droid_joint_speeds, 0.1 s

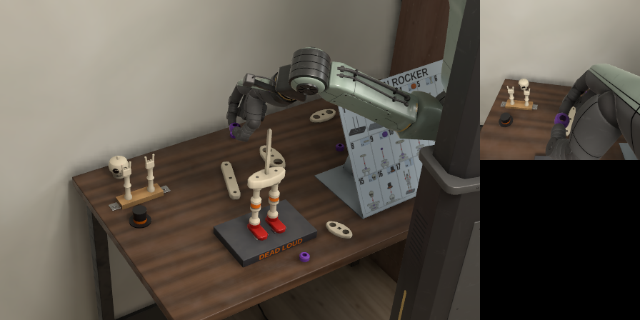R joints -84 -11 130 -36 -93 85, 240 376 289, 2 39 -92, 100 -6 0, 8, tips 22 37 128, 24 74 130, 8 54 76, -13 52 67. Torso joints 775. Base. Camera -1049 776 1216, 76 -25 -60, -28 -96 3

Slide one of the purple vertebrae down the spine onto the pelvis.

[-0.06, -0.44, 0.48, -0.04, -0.06, 0.11, 1.00, 0.000, 0.000, 0.000, 0.000, 0.000, 0.000, 0.000, 0.000, 0.000, 0.000, 0.000, 0.000, 0.000, 0.000, 0.000, 0.00]
